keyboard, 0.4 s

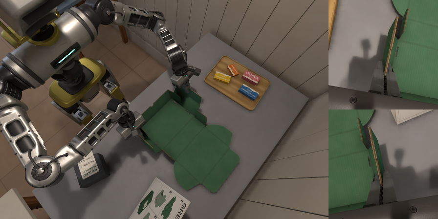R -108 796 191, 30 90 -31, -69 -2 -72, 2. L 114 795 431, 33 90 -28, -68 2 -74, 2. Base. Camera 926, 0 92 38, 100 0 0

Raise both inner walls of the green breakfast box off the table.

R> d15 r7 w17 k1 l1 z25 L> a16 r8 s16 z25
